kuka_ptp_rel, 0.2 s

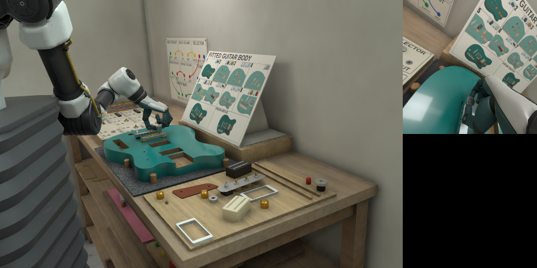R joints 23 -3 74 -37 -84 69, 521 -306 906, 0 0 -100, 35 -93 0, 8, tips 17 31 107, 18 63 108, 6 45 69, -10 42 62, -22 40 56. Torso joints 457. Base. Camera -728 -536 1272, 95 6 -30, 4 -100 -7

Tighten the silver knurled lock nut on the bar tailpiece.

PTP_REL {A1 -0.06, A2 -0.06, A3 0.13, A4 -0.06, A5 -0.06, A6 -0.03}
GRIP(8.1)
SET_thumb({thumb_x -0.1, thumb_y -7.3, thumb_z 1.9})
SET_index({index_x -1.3, index_y 8.2, index_z 1.6})
